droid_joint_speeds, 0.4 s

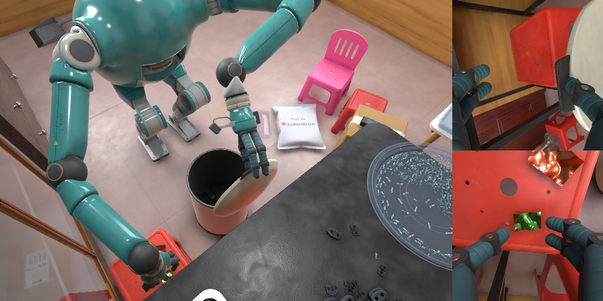R joints 90 58 -39 58 66 -83 -87, 683 -367 332, 0 1 -100, -20 98 1, 42, tips 0 -30 146, 12 29 146, -12 29 146. L joints 151 51 -97 108 -130 61 -93, 692 -43 653, 74 -28 -61, -57 20 -79, 88, tips 0 53 145, 12 -52 147, -12 -52 147. Torso joints 72. Camera 913 -301 1242, -43 33 -84, 62 79 0

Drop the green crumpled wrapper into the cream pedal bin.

[-0.06, 0.02, 0.02, 0.05, 0.01, 0.04, 0.01, 0.76, 0.000, 0.022, -0.006, 0.000, -0.013, -0.003, 0.000, -0.013, -0.003, 0.00, 0.00, 0.00, 0.00, 0.00, 0.00, 0.00, 0.30, 0.000, 0.000, 0.000, 0.000, 0.000, 0.000, 0.000, 0.000, 0.000, 0.000]
